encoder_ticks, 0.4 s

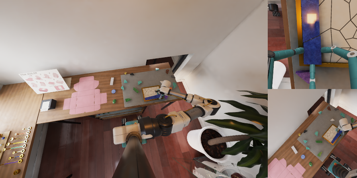R joints 55 84 -85 131 67 -74 80, 352 -408 891, -5 -5 -100, 87 -50 -2, 47, tips 0 -30 199, 26 15 199, -24 14 199. Torso joints 468. Base. Camera 34 -21 1970, 40 -6 -92, -17 -99 -1
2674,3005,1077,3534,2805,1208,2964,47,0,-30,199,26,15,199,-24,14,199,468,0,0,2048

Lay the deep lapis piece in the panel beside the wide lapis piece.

2672,3007,1076,3537,2803,1210,2965,51,0,-33,199,29,16,199,-26,16,199,468,0,0,2048
